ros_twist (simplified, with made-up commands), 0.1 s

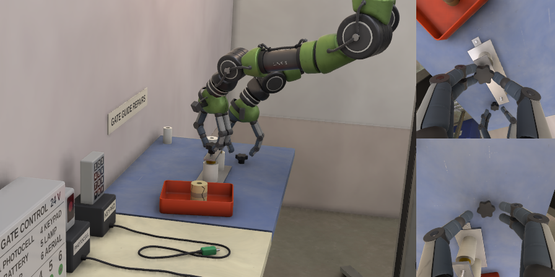R 408 -143 43, 0 0 -100, -100 1 0, 46, tips 0 -31 144, 12 32 146, -12 32 146. L 465 58 111, 0 0 -100, 85 -53 0, 24, tips 0 20 143, 12 -22 146, -12 -21 146. Base. Camera 161 1812 633, 17 -95 -27, -98 -19 4

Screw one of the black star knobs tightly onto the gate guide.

right_twist: {linear: {x: 0.003, y: -0.003, z: -0.036}, angular: {x: 0.00, y: 0.00, z: 0.00}}
right_gripper: {position: 0.034}
right_thumb: {thumb_x: 0.000, thumb_y: 0.022, thumb_z: 0.003}
right_index: {index_x: 0.000, index_y: -0.018, index_z: 0.003}
right_middle: {middle_x: 0.000, middle_y: -0.021, middle_z: 0.005}
left_twist: {linear: {x: 0.000, y: 0.000, z: 0.000}, angular: {x: 0.00, y: 0.00, z: 0.00}}
left_gripper: {position: 0.010}
left_thumb: {thumb_x: 0.000, thumb_y: 0.000, thumb_z: 0.000}
left_index: {index_x: 0.000, index_y: 0.000, index_z: 0.000}
left_middle: {middle_x: 0.000, middle_y: 0.000, middle_z: 0.000}
cmd_vel: {linear: {x: 0.000, y: 0.000}, angular: {z: 0.00}}
